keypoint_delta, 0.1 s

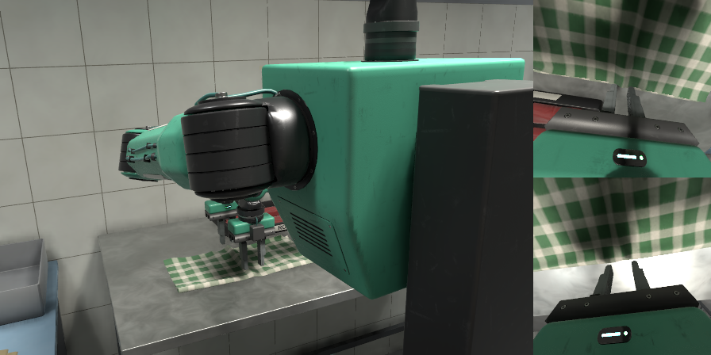R -48 522 1057, 1 100 0, 90 0 44, 35. L -129 527 1228, 1 100 1, -90 1 -43, 20. Base. Camera 567, -1 27 96, 100 3 0

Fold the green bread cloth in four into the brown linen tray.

R501506500489499495509499504 L500506500476500489523499511 B500500500
